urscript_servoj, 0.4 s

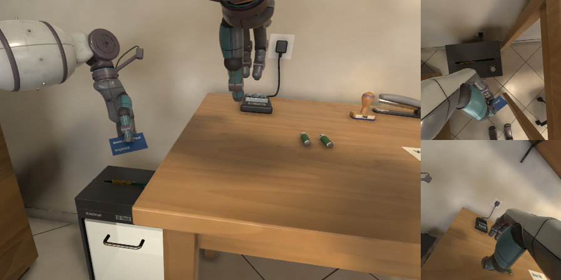R joints -41 128 67 136 29 -88 106, 690 -177 870, 35 -8 -93, 90 -23 36, 56, tips 21 19 154, 30 96 155, 6 96 154. L joints 94 29 -58 69 82 -98 61, 779 103 681, -72 -46 -51, -51 -14 85, 0, tips 22 -47 153, 30 -65 154, 6 -63 154. Torso joints 284. Camera 199 -176 953, 91 10 -40, 14 -99 5
servoj([-0.7163, 2.2259, 1.1662, 2.3749, 0.4989, -1.5290, 1.8483]) # right
rq_move(134) # right
set_thumb([0.021, 0.019, 0.154]) # right
set_index([0.030, 0.096, 0.155]) # right
set_middle([0.006, 0.096, 0.154]) # right
servoj([1.6468, 0.4990, -1.0037, 1.2102, 1.4248, -1.7128, 1.0562]) # left
rq_move(255) # left
set_thumb([0.022, -0.047, 0.153]) # left
set_index([0.030, -0.065, 0.154]) # left
set_middle([0.006, -0.063, 0.154]) # left
set_torso([0.284])

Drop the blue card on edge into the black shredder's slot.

servoj([-0.7176, 2.2289, 1.1660, 2.3731, 0.4989, -1.5308, 1.8502]) # right
set_middle([0.006, 0.096, 0.155]) # right
servoj([1.6861, 0.4536, -1.0671, 1.0943, 1.1970, -1.5172, 0.8378]) # left
set_thumb([0.023, -0.057, 0.150]) # left
set_index([0.029, -0.059, 0.151]) # left
set_middle([0.006, -0.059, 0.152]) # left
